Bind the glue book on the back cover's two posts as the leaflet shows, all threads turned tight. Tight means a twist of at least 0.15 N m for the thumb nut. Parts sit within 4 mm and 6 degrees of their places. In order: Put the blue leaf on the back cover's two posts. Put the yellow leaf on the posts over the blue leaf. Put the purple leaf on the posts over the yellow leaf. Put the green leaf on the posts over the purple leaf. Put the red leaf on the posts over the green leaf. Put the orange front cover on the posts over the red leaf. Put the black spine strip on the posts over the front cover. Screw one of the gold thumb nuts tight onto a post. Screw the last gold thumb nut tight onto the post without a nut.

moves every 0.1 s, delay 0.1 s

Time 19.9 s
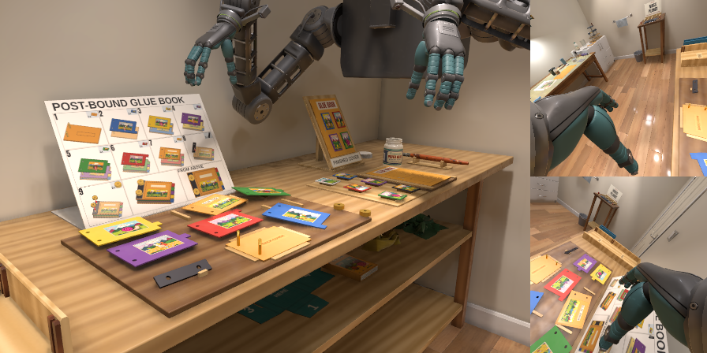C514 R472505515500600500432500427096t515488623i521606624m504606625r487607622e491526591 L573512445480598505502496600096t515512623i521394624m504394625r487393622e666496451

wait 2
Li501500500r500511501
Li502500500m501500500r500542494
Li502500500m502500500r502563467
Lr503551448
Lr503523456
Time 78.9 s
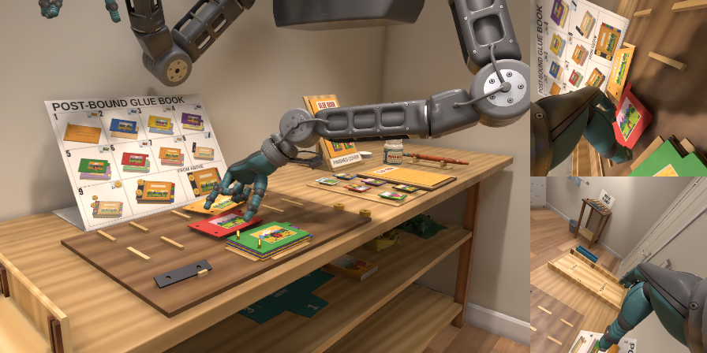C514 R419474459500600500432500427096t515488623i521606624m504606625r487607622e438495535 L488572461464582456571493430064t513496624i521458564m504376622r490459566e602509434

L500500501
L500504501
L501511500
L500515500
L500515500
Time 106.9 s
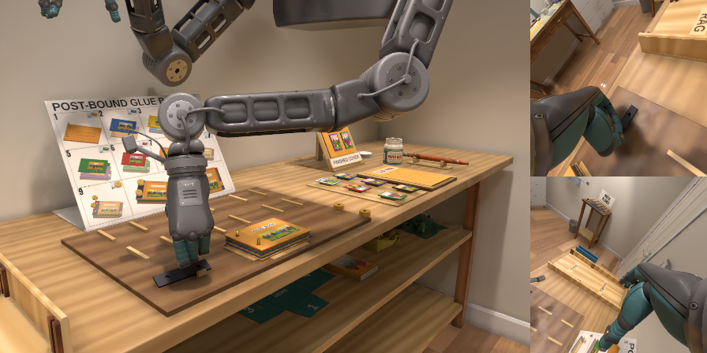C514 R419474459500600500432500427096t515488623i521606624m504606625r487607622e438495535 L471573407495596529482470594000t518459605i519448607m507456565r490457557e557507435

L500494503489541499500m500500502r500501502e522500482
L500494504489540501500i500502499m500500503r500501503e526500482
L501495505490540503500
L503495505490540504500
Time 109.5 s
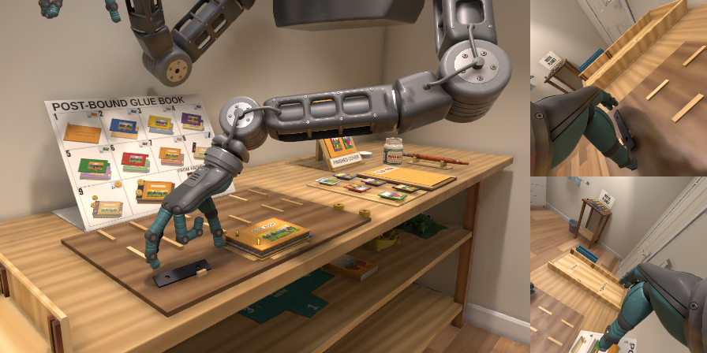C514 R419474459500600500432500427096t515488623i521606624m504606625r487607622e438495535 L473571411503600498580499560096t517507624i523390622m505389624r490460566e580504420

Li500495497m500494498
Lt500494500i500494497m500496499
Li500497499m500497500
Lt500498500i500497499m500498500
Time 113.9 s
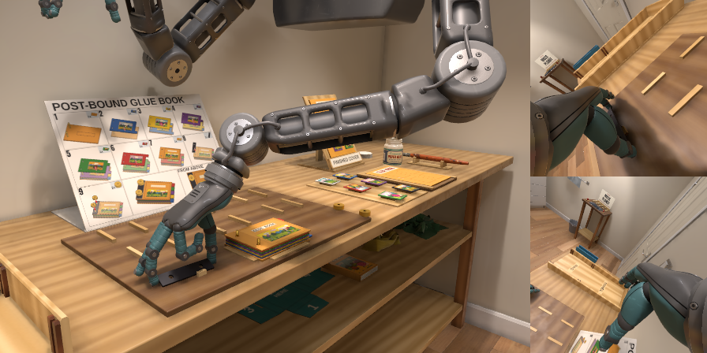C514 R419474459500600500432500427096t515488623i521606624m504606625r487607622e439495535 L473577411503600499581499558096t520495625i524372612m504388625r490460566e579504421

Lt500497500i500501501m500507502
Lt500496500
Lm500506501
Lt500495501
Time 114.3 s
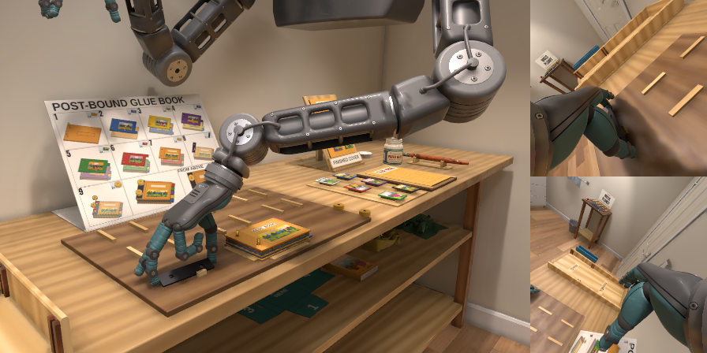C514 R419474459500600500432500427096t515488623i521606624m504606625r487607622e439495535 L473577411502600499581499558096t520496625i524373613m504389625r490460566e579504421

Lt500494501i500499499
hold
hold
hold
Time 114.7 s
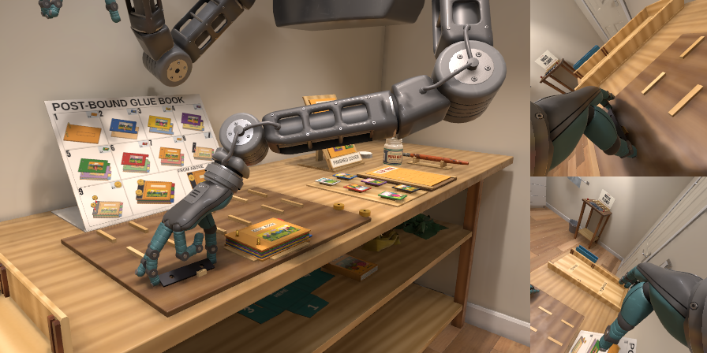C514 R419474459500600500432500427096t515488623i521606624m504606625r487607622e439495535 L473577411503600499581499558096t520495626i523375614m503389625r490460566e579504421

hold
L501488502499503499500
L503477504498508498500
L510475510495520497500
L519482516492531496500
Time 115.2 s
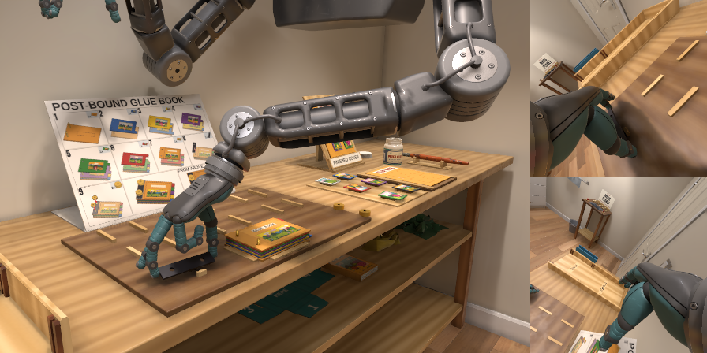C514 R419474459500600500432500427096t515488623i521606624m504606625r487607622e439495535 L474572412504600497585498552096t520495626i523375614m503389625r490460566e582502417

L524490519490537495500
L523493518489538496500e518477474
L521496518489539498500
L522497517489539499500
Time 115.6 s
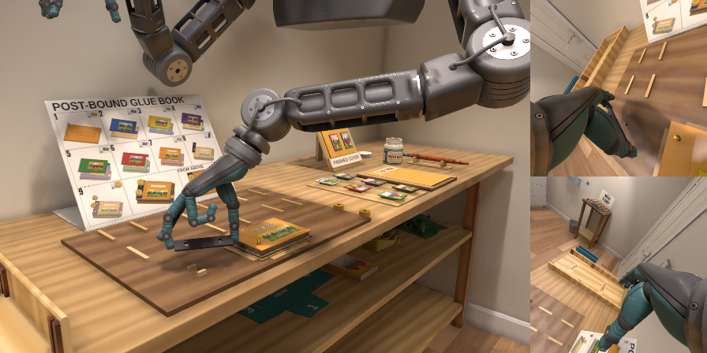C514 R419474459500600500432500427096t515488623i521606624m504606625r487607622e439495535 L483567419504598480600497505096t520495626i523375614m503389625r490460566e590493408

L523499517489539501500
L523499516489538502500
L525500517489538504500
L527502518490537505500
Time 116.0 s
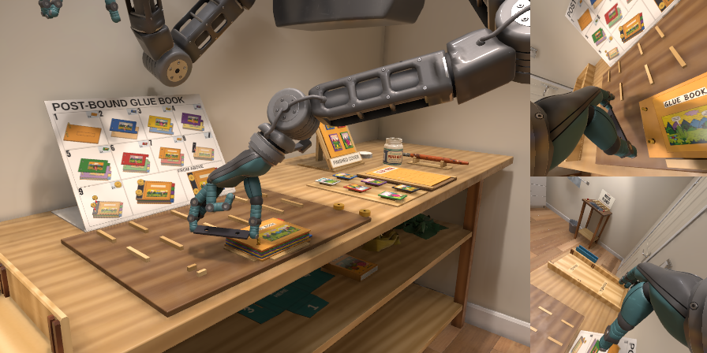C514 R419474459500600500432500427096t515488623i521606624m504606625r487607622e439495535 L491567424491594468591495459096t520495626i523375614m503389625r490460566e595487402

L526505517492531505500
L521507513495522504500
L512505508498511502500
L504503503499504500500
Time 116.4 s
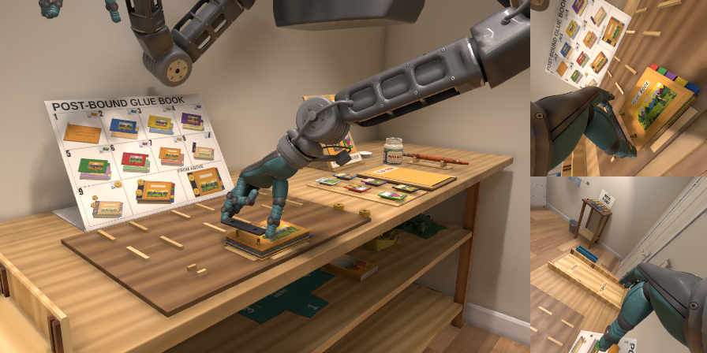C514 R419474459500600500432500427096t515488623i521606624m504606625r487607622e439495535 L500568431470589466567494426096t520495626i523374614m503389625r490460566e599479398

hold
hold
hold
L500503500498500502500
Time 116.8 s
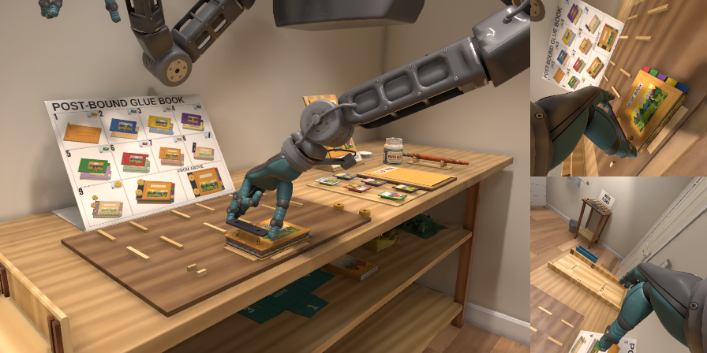C514 R419474459500600500432500427096t515488623i521606624m504606625r487607622e439495535 L501568432469589466564493424096t520495626i523374614m503389625r490460566e599478397

L499505500496499503500
L500506501
L499505501499500501500
L499504499
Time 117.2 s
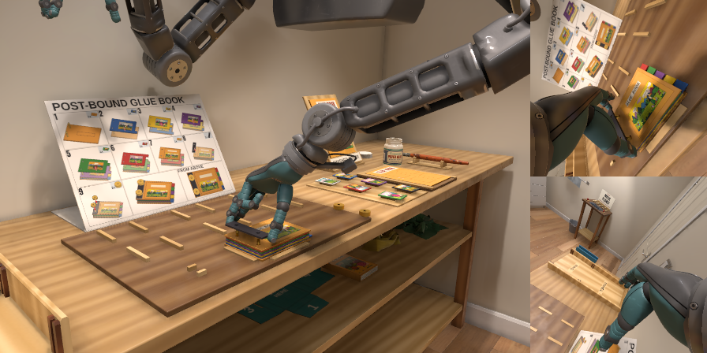C514 R419474459500600500432500427096t515488623i521606624m504606625r487607622e438495535 L501570432467587463565492424096t520495626i523374614m503389625r490460566e601481399

L500504500
L500504500
L500504500
L500504500
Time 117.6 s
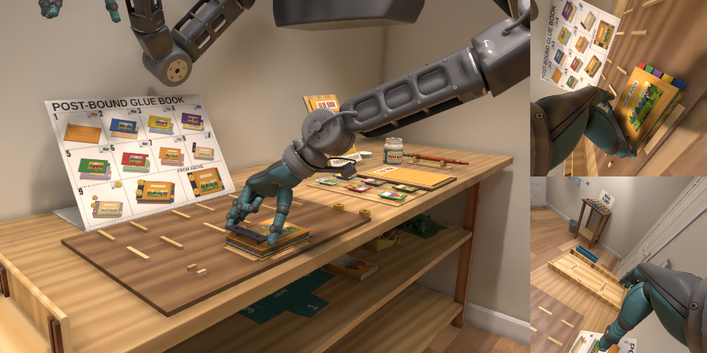C514 R419474459500600500432500427096t515488623i521606624m504606625r487607622e438495535 L500572432467587463564493424096t520495626i523374614m503389625r490460566e600482400

L500504500
hold
hold
hold
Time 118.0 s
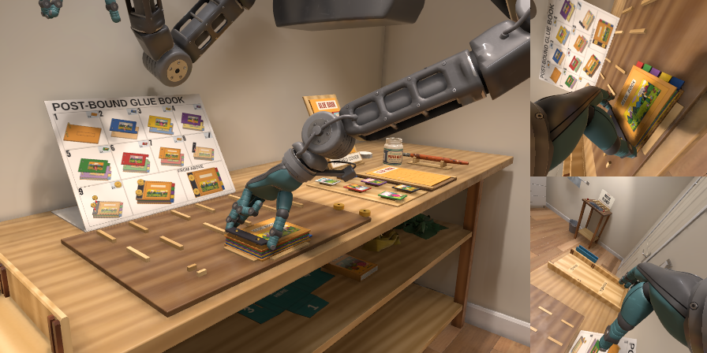C514 R419474459500600500432500427096t515488623i521606624m504606625r487607622e438495535 L500573432467587463564493424096t520495626i523374614m503389625r490460566e600482400

Lt498507499m500493498
Lt498509499
Lt498509499m500493498
Lt500501500m500494498
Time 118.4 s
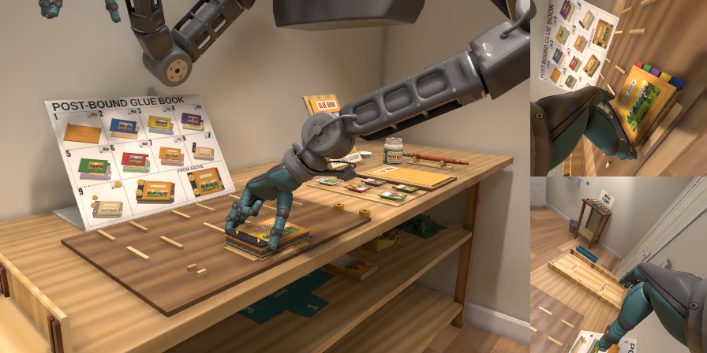C514 R419474459500600500432500427096t515488623i521606624m504606625r487607622e439495535 L500573432467587463564492424096t519502625i523374613m503383623r490460566e600482400

Lt500497500
Lt501495500m501497499
Lt500496500m501498500
hold
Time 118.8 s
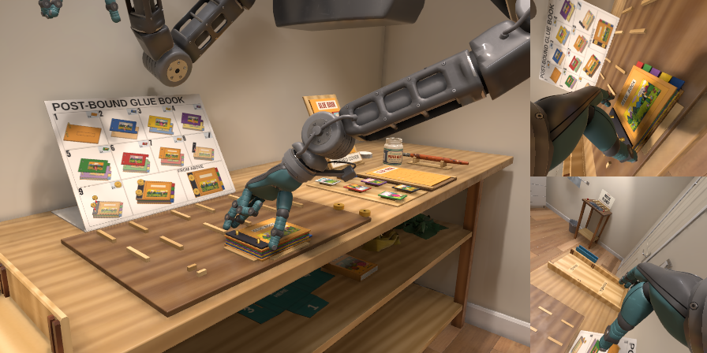C514 R419474459500600500432500427096t515488623i521606624m504606625r487607622e438495535 L500573432467587463564493424096t519499625i523374613m504378622r490460566e600482400

Lm500499500
Li500498498
Lt500501500
hold
Li500497498
L500496500i500497498
L500488500
L503483503
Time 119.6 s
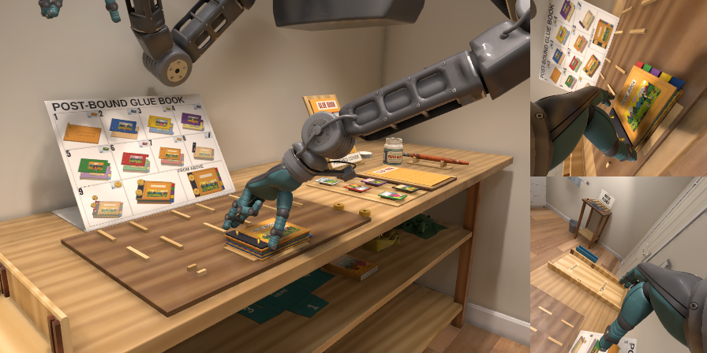C514 R419474459500600500432500427096t515488623i521606624m504606625r487607622e438495535 L500572432467587463564493424096t519499625i523373613m504377622r490460566e600482400

L507483508
L508488510
L505493506
hold
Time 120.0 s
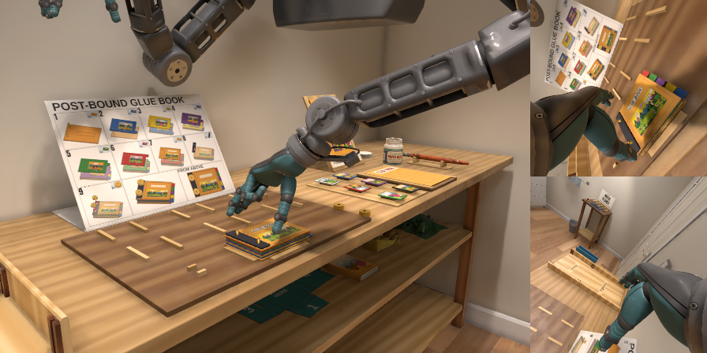C514 R419474459500600500432500427096t515488623i521606624m504606625r487607622e438495535 L502566435467587463564493424096t519499625i523372612m504377622r490460566e603480399

hold
hold
Lt497509499i500515509m502515504
Lt496513498i500521512
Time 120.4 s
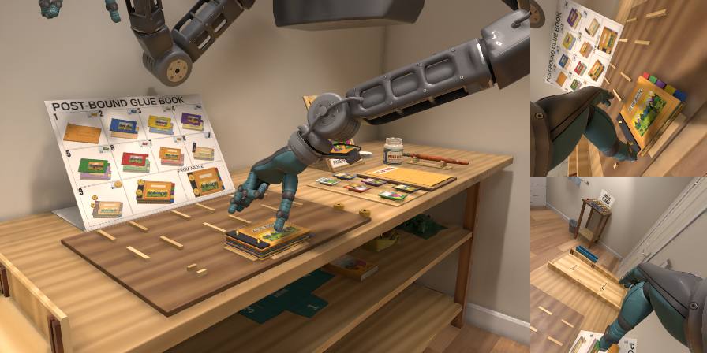C514 R419474459500600500432500427096t515488623i521606624m504606625r487607622e439495535 L503566435467587463564493424096t519499625i523372613m504377622r490460566e604480399

Lt497511498m502513502
Li500510504
hold
hold
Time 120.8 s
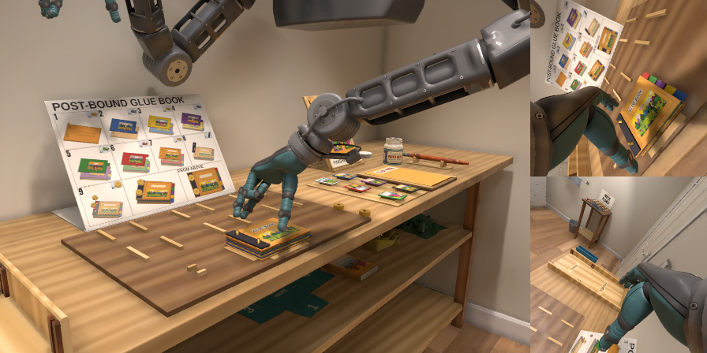C514 R419474459500600500432500427096t515488623i521606624m504606625r487607622e438495535 L503566435467587463564493424096t515512623i523395624m506393625r490460566e604480399

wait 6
L508499511501494499500t500485501i500515501m500511500
L517497523503487498500t500483501i500516501m500513500e517514516
L528496538506476496500t500485501i500514501m500513501e526523527
L531494542508468495500t500487500i500513500m500512500
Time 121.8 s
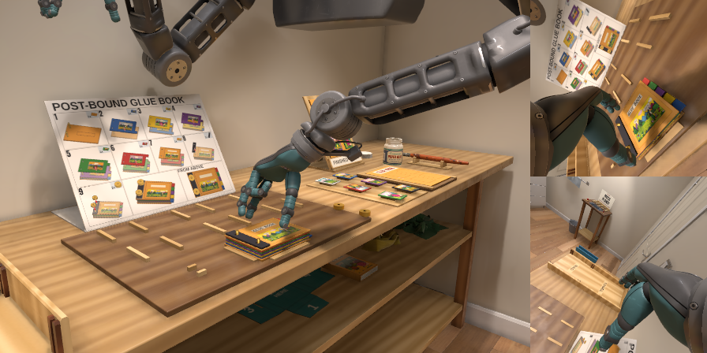C514 R419474459500600500432500427096t515488623i521606624m504606625r487607622e439495535 L507565441473588462572493431076t515498624i523409625m506404625r490460566e609485405

L532495543510462496500t500485500i500512500m500512500
L530496541511460497500t500486500i500511500m500512500
L529498537512459498500i500505500m500512500
L528498536512459500500t500498500i500505500m500507500e520519545
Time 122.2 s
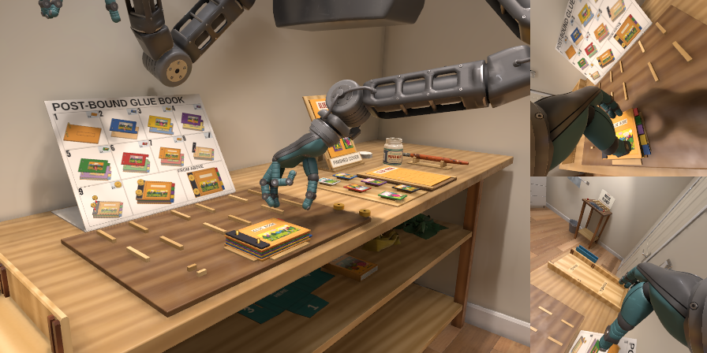C514 R419474459500600500432500427096t515488623i521606624m504606625r487607622e438495535 L520563458497595467597495475046t515482624i523423625m506419625r490460566e619496423

L529499536512460502500t500498500i501504500m500505500
L530501536511460503500i500502500m500501500
L531503537511460504500t500493499i500503499m500504499r500500498
L532505539510460506500t500498500i500502500m500502500r500501500e521503549
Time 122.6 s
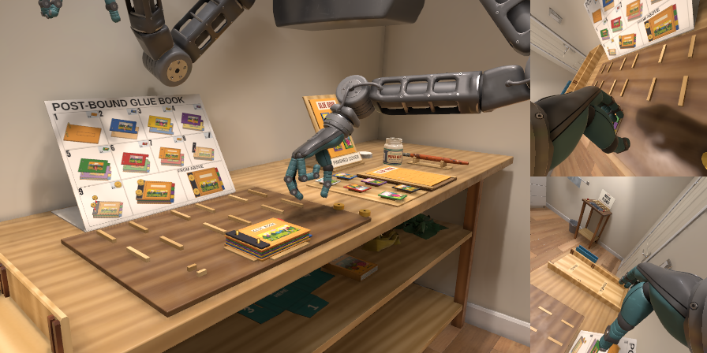C514 R419474459500600500432500427096t515488623i521606624m504606625r487607622e439495535 L530563471507598483597497523039t515480625i524427625m506425625r490460566e626500437

L535508541509462507500t500501500i501500500r500500501e520499547
L535511541507466508500i500499500e518496544
L527515533505475506500i500499500
L517516521502485504500
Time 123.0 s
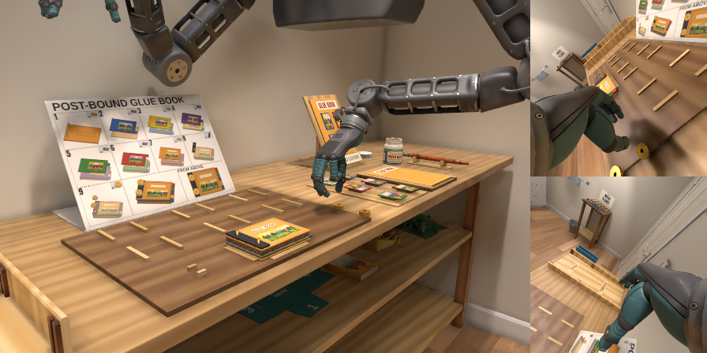C514 R419474459500600500432500427096t515488623i521606624m504606625r487607622e438495535 L545566491502600500570499571036t515479624i524427625m506427625r490460566e635499459

L507511508
L503505503500498500500
hold
hold
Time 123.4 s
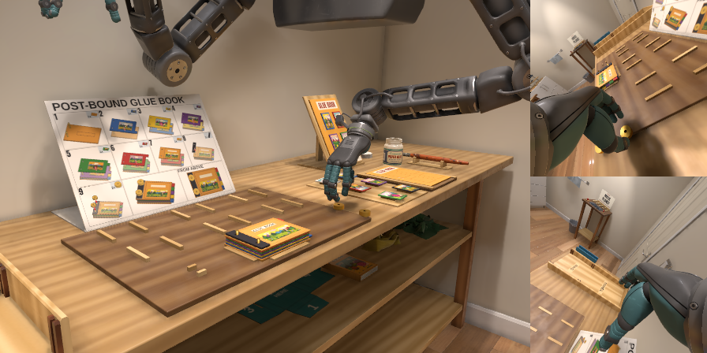C514 R419474459500600500432500427096t515488623i521606624m504606625r487607622e438495535 L548570494500600501563500577037t515479624i524427625m506427625r490460566e635499462

hold
L500507499
L500513499501500499500
L500516499
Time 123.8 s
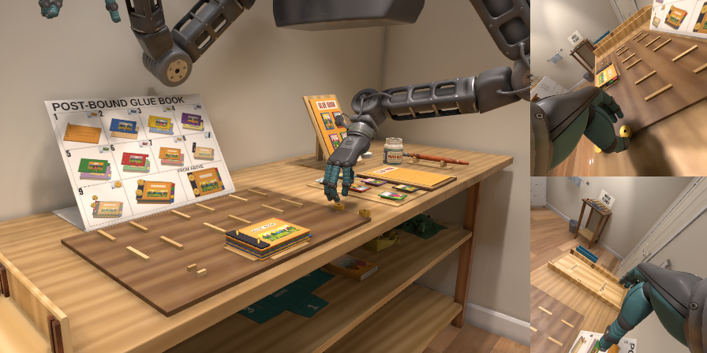C514 R419474459500600500432500427096t515488623i521606624m504606625r487607622e438495535 L547571494500600501563499578037t515479624i524427625m506427625r490460566e634499462

L500512500
L500508500
hold
L500500500
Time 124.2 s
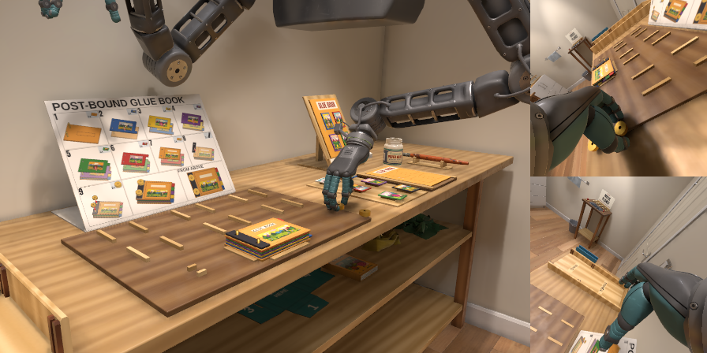C514 R419474459500600500432500427096t515488623i521606624m504606625r487607622e438495535 L548576494501600502563498578037t515479624i524427625m506427625r490460566e633500462

hold
hold
hold
Lt500494500i500505500m500506500
Lt500498500i500501500m500501500
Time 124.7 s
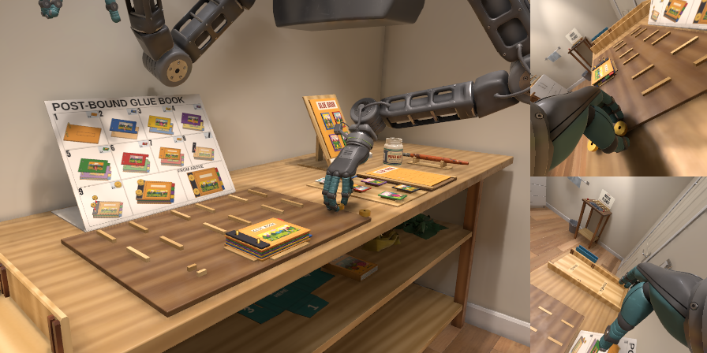C514 R419474459500600500432500427096t515488623i521606624m504606625r487607622e438495535 L547576494501600502563498578037t515479624i524427625m506427625r490460566e633500462

Lt500493499i500503500m500503499r500500498
Lt500496500i500504500m500505500r500500499
Lm500505500
Lt500498500i500505500m500504500r500500501
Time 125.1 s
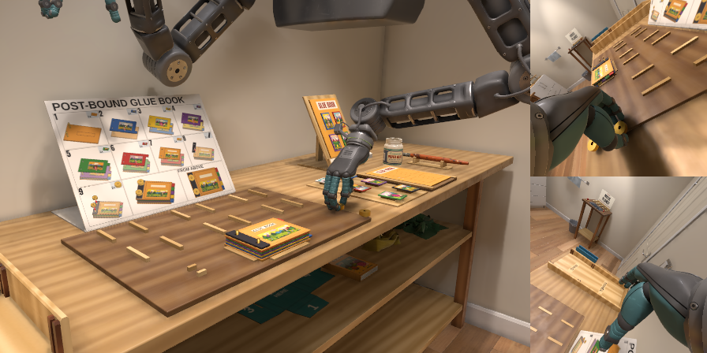C514 R419474459500600500432500427096t515488623i521606624m504606625r487607622e438495535 L548576494501600502563498578024t515472624i524433625m506434625r490460565e633500462

Lt500497500i500505500m500504500
Lt500497499i500501499m500502499
Lt500492498i499502499m500504498r500500497
Lt500490497i499502499
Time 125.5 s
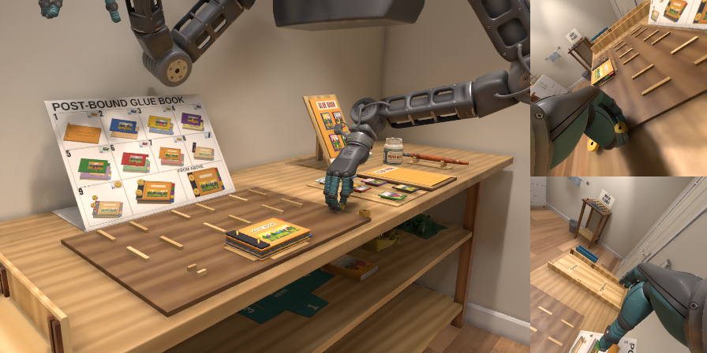C514 R419474459500600500432500427096t515488623i521606624m504606625r487607622e438495535 L548576494501600502563498578020t516471624i524435625m506436625r490460565e633500462

Li499504500m500504499r500500497
Li500504499m500505499r500500497
hold
Lt501491498i499505498m500506498r500500497
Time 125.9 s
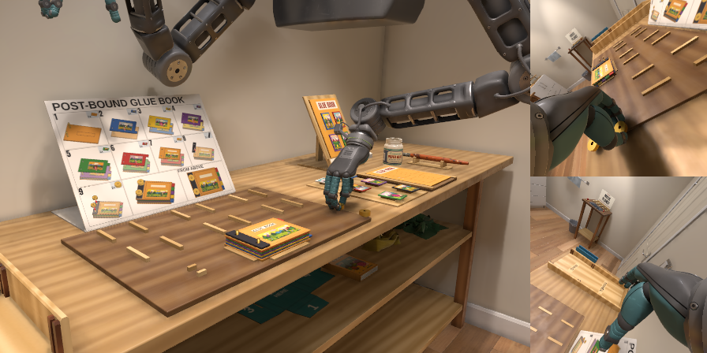C514 R419474459500600500432500427096t515488623i521606624m504606625r487607622e438495535 L548576494501600502563498578019t515469623i524436625m506436625r490460562e633500462

Li499505499r500499497
hold
L499494499t501490498m499506498r500499497
L497483496500499500500
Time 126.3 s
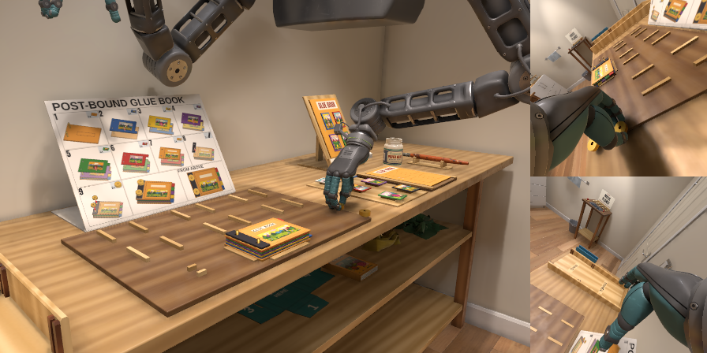C514 R419474459500600500432500427096t515488623i521606624m504606625r487607622e438495535 L548576494501600502563498578019t516470624i524436625m507436625r490459558e633500462

L490476486500495500500t500489497r500499498
L478477470500489500500t500488497i499506499m500507498e493505497
L467482456500483500500i499506498r500499499e484512500
L462487449500478500500t500487496m500507497e476517506
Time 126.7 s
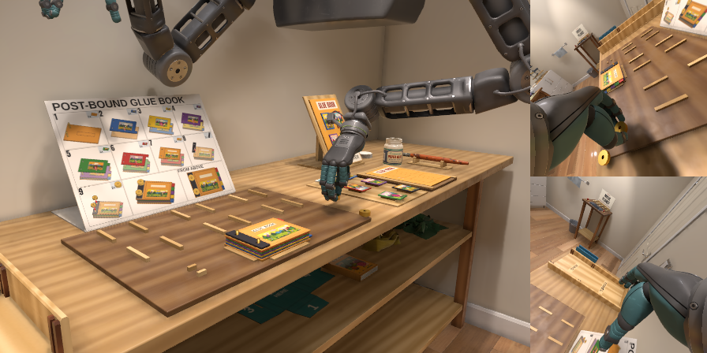C514 R419474459500600500432500427096t515488623i521606624m504606625r487607622e439495535 L542568486501600502555498583018t516469624i524436625m506437625r490458556e633500462

L462491449500474500500i499506498e470520513
L461493448499472500500m500507497e463522516
L461495447499471500500e456522517
L461497448500471500500e450521516
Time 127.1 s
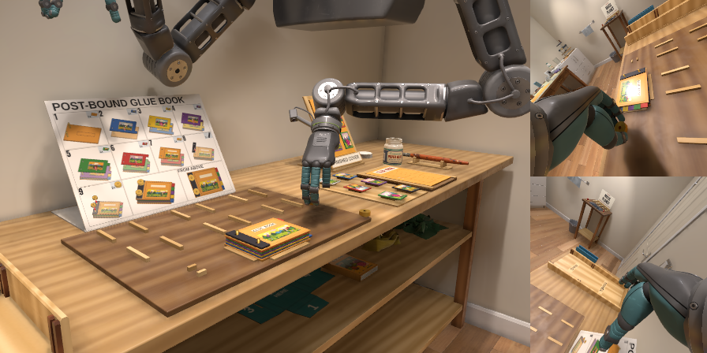C514 R419474459500600500432500427096t515488623i521606624m504606625r487607622e438495535 L526564465500600501522499597018t515469624i523436625m506437625r490457556e622508466

L461498448500471500500e445519512
L461499448500472500500e441516507
L462500449499475500500e441511500
L464501451499479500500e444507495
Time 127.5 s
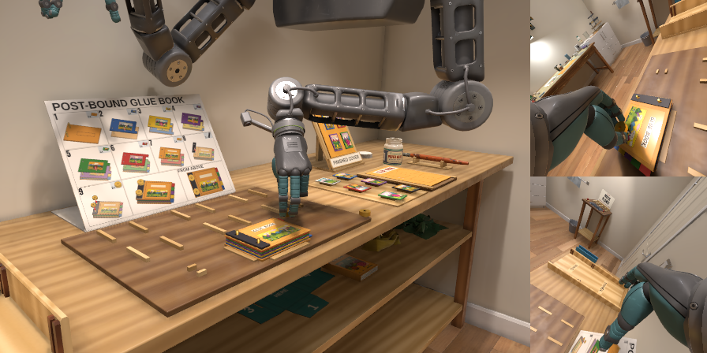C514 R419474459500600500432500427096t515488623i521606624m504606625r487607622e438495535 L511564443500600501483499598018t515469624i523436625m506437625r490457556e600516470

L470503459499485500500e454503492
L478505470500491500500e468501491
L488505483500496500500
L495503493
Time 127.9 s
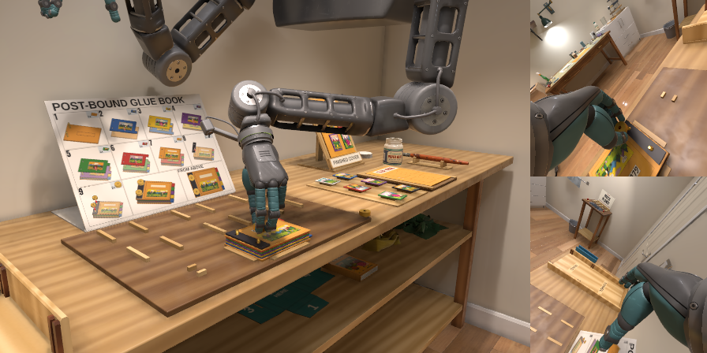C514 R419474459500600500432500427096t515488623i521606624m504606625r487607622e439495535 L500566428500600501464500593018t515469624i523436625m506437625r490457556e581517467

hold
L500500500
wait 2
L501501501500500499500
L501503501
